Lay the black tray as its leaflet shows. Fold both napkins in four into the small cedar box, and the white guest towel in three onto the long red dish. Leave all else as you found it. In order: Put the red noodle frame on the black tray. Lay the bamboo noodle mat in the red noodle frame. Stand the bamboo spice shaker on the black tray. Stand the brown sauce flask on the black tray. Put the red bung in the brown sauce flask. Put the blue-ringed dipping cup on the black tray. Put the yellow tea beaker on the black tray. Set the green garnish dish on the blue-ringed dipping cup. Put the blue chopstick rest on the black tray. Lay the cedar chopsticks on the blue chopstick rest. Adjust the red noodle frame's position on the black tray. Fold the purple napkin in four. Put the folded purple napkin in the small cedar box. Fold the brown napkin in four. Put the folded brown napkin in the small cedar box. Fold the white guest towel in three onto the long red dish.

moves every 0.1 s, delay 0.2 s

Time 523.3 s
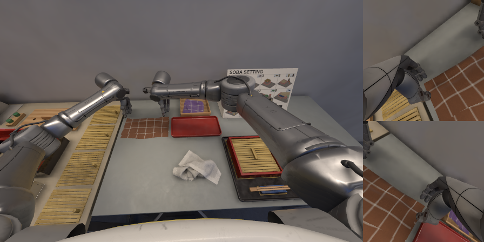C551 R469645382503592460494540592039t514523634i525578636m506578635r489579631e545569332 L413645379503592460506460408039t514477634i525422635m507421636r489421631e378592293 E497550

R501495498 L501495499
L501497499
R501498499
hold
hold
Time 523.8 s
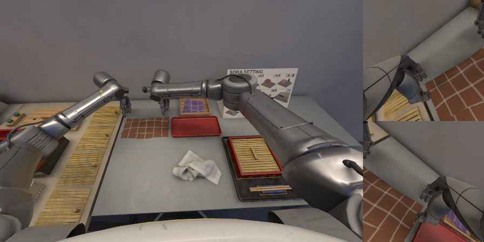C551 R469643382503593462494538592039t514523634i525578636m506578635r489579631e546568332 L413643379503593462505462408039t514477634i525422635m507421636r489421631e377591292 E497550

R500498495502500501500 L503498496502500500500
R498498491504500501500t500497500i500503500m500503500r500503500 L506497493504500500500t499504500i500496500m500496500r500496500
R496498488506500500500t499494500i500507500m500507500r500507500 L508496489506500501500t499508500i500492500m500493500r500493500
R494497486507501500500t499493500i500507500m500507500r500507500 L509496486507500501500m500493500r500493500
R492496483508501501500m500505500r500505500 L511497484508500500500
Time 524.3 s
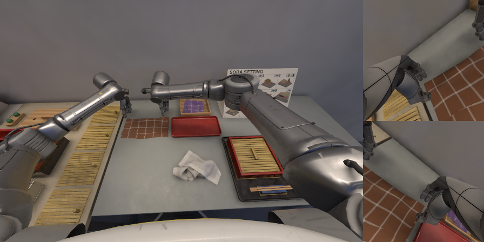C551 R468642380502594466494534594043t514521634i525580636m506580635r489581631e548568332 L415642377503594466506466406044t514479634i525419635m507419636r489418631e376592291 E497550

R491497481509500501500 L513497482509500500500
R492498479509500501500 L513498480509500501500
R492500478509500501500e501503499 L513500479509500501500
R492502477509500501500 L512503478509500500500
R493504476509500501500 L511505477508500500500e493511480
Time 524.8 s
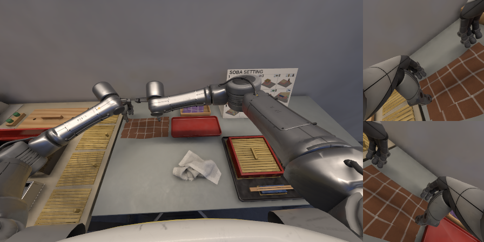C551 R463641371500598482495518598054t513516634i525586636m507587635r489587631e551569332 L420641369501598482506482402055t513485634i525414635m507413636r489413631e371597281 E497550

R493505476508500501500 L511505477508500501500
R494506478507501500500 L512505479507500502500
R495504483506502498500 L510504484505499503500
R496503488504502496500 L508504488503497504500
R497502494502503495500 L505503494501497505500
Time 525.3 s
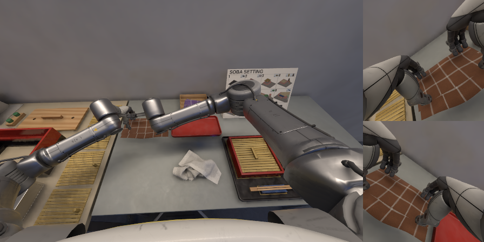C551 R460643360494600498492502600055t513516634i525586636m507587635r489587631e553574331 L426643359504600498503498400055t513485634i525414635m507413636r489413631e366603268 E497550

L503501498
hold
hold
R501500499500504493500t500499500i500501500 L501501499500496507500
R504501499m500501500r500501500 L498502498500495508500t500501500i500499500m500499500r500499500
R507502498501505492500t500499500i500501500e486494501 L494503497499495508500
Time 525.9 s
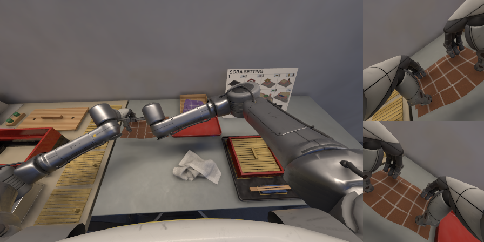C551 R459644358492600500491499600055t513516634i525586636m507587635r489587631e553576331 L426644357505600501502501400055t513485634i525414635m507413636r489413631e365604264 E497550

R510503498501505492500 L492504498499495508500i500499500
R511506498501505493500 L490507498499495507500
R510509498501504494500 L491509498499496506500
R508512497 L494512497
R505513497 L496513497
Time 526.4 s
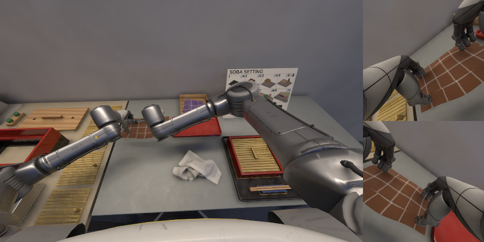C551 R463646358499600501496498600056t513515634i525587636m507588635r489588631e552575331 L422646356498600500507501400057t513485634i525413635m507412636r489412631e366605264 E497550

R503513498 L498513497
R502512498 L500512498
R502509498 L501509499
R502506498 L501506499
hold
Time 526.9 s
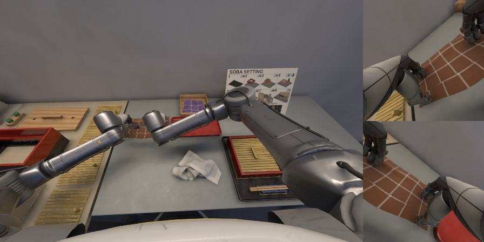C551 R465653357503600502498498600056t513515634i525587636m507588635r489588631e551579330 L420654355495600500509500400057t513485634i525413635m507412636r489412631e367607262 E497550

R501500499
hold
L500499499
hold
R501501499 L501500499
R501502499 L501501499
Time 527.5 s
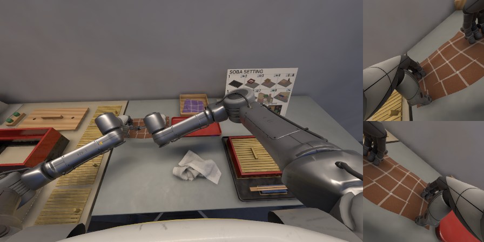C551 R466655357503600502498498600056t513515634i525587636m507588635r489588631e551581329 L420655355495600500509500400057t513485634i525413635m507412636r489412631e367608261 E497550

R501503499 L501502499
R501503499 L501502499
R501504499
R501505499t500499500
R501505499500500500500 Li501499500
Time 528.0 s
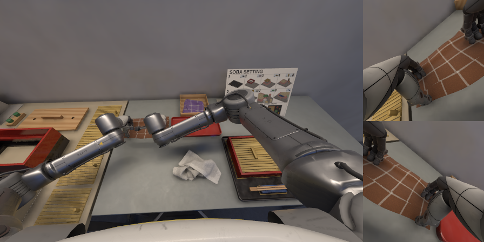C551 R465656357503600502497498600056t513515634i525587636m507588635r489588631e551581329 L420656355495600500509501400057t513485634i524413635m507412636r489412631e367609261 E497550

hold
Rt500499500
Ri500501500
Rt500501500i500498500m500498500r500498500 Lt500498500i500501501m500502500r500502500
R501503498t501505500i500495500m500495500r500495500 L501502498t501495500i500505500m500506500r500505500
R501503496t501508500i500491500m500491500r500492500 L501502496t501492500i500508500m500509500r500508500
R501502495t502510500i500495500m500495500r500495500 L501502495t501496500i500505500m500505500r500505500
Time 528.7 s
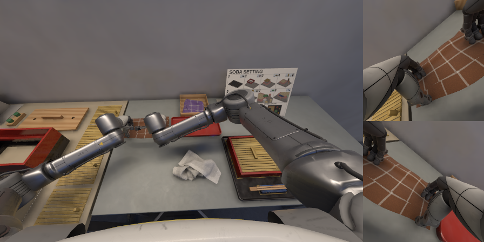C551 R465656357503600501497499600056t513514634i525587636m506587635r489587631e551581330 L419656355495600501509501400055t513485634i525413636m507414636r489413631e367609261 E497550

R502502495t501504500i500495500m500495500r500495500 L500502495t501496500i500505500m500505500r500505500
R502503496t501503500i500496500m500497500r500496500 L500502495t501496500i500505500r500504500
R502503496t500503500m500497500 L501502495
R502502496t500508499i499495499m500498499r500496500 L501501496t500496499m500502499r500503500
R501502496t501517497i499489498m500495499r500495500 L501502496t501486497i500508499m500506499r500505500
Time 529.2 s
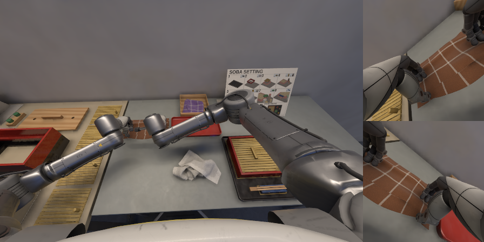C551 R465656355503600502497498600039t514523634i525579636m506578635r489578631e551582329 L420656353495600501509501400039t514477634i525420635m507423636r489422631e367609260 E497550

R501502497t502523494i499486497m500492498r500495500 Lt502478494i499512497m500508498r500505500
R501502498t501515496i499490498r500496500 Lt501484496i499510498r500504500
Rt499503500i500496500m500496500r500495500 Lt498512503i500495502m500495501r500496500
R501499499t498495503i500500501r500495500 L501499499500500500500i501490503
Rt498496502i500500501m500499501r500495500 Lt497515503i501488502
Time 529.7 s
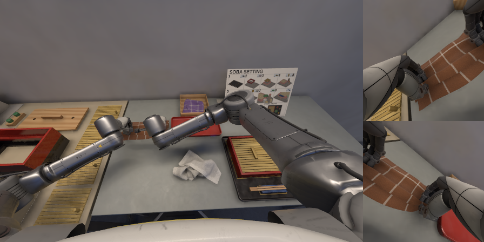C551 R466657354503600502497498600006t518544629i524565633m506569633r489571631e551582329 L420656352495600500509501400010t518457630i524432633m507431634r489428631e367609259 E497550

Rt499500500i500498500m500498500r500496500 Li501491501
Rt499502500i500497500m500497500r500497500 Lt499504500i501492501m500499500
Rt499502500r500498500
Rt499502500m500498500r500498500 Lt499505501
Rt499500500r500497500 Lt500501500i501496501
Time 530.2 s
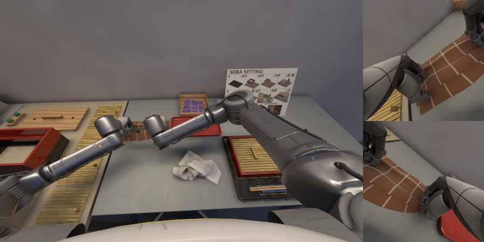C551 R466656354503600502497498600008t517541632i524564634m506566634r489564631e551582329 L420656352495600501509501400035t515474634i525423635m507423635r489423631e366609259 E497550

Rt499500500m500498500 Lt500499500i501497501
Rt499499500m500499500 Li501498501
Rt499498501i500500501m500500501 Li500499500
Rt499496501i501502501m500503501r500502500 Li500499500
R501500498t497488502i501512502m500511502r500512501 Li500499500
R501501498500500501500t496479501i501522501m500518501r500522501 Li500501500
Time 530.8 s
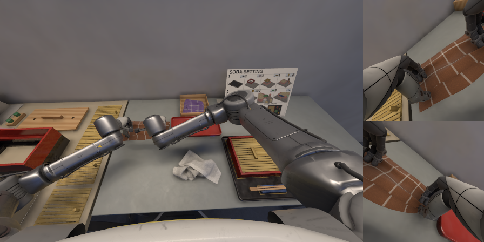C551 R466656354503600502497498600008t517539632i524563634m506564634r489561631e551582329 L420656352495600501509501400037t514476634i525421636m507423635r489423631e366609259 E497550

R501501498t496478500i500523500m500518500r500523500
R502501498t497481499i500519499m500517499
R502501498t498486499i500512499m500513499r500507499 Li500502500
R501500497t499491500i500503500m500509499
R501500497501499501500t499494500i500497500
